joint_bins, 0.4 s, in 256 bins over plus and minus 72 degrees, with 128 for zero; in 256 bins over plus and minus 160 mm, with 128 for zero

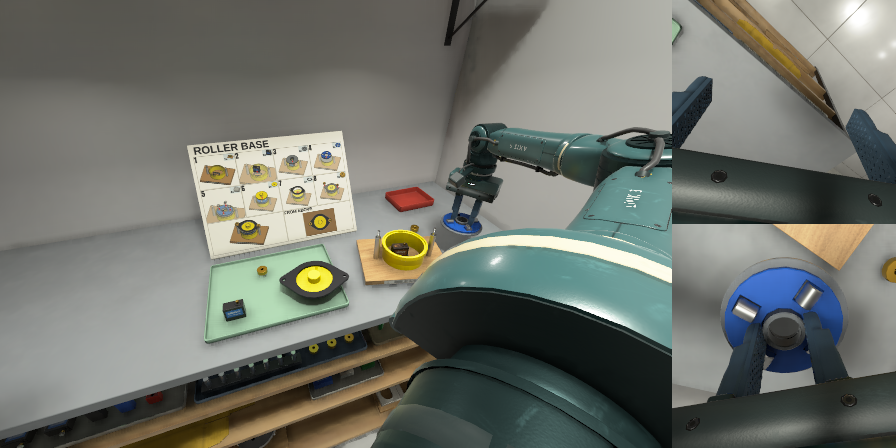R joints 57 103 -72 66 -78 81 -128, 237 -728 103, -1 1 -100, 100 2 0, 32. L joints 104 25 -70 89 -77 115 -111, 442 98 324, 0 0 -100, 0 100 0, 110. Torso joints 349. Base. Head -48 35. Camera 88 -66 495, 55 -61 -57, -74 -67 0

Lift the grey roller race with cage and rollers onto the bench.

122 119 112 114 140 110 117 0 128 128 128 128 128 128 128 255 128 128 128 128 128 128
